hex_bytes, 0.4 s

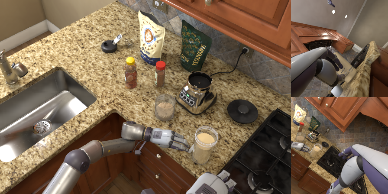R 151 723 285, 16 98 11, 66 -19 73, 106, tips 16 -12 136, 28 115 137, 6 116 138, -18 116 134. L 174 1124 671, 85 51 -9, -45 81 37, 18, tips 17 -36 136, 24 -71 138, 6 -71 137, -11 -30 88. Camera 1176, 1 76 65, 100 -1 0

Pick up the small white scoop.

8008008008008007FF00080080080080080080080080080080080080080C80089C8188027E3D8C7F884F81D8027EF8108008008008007F3815
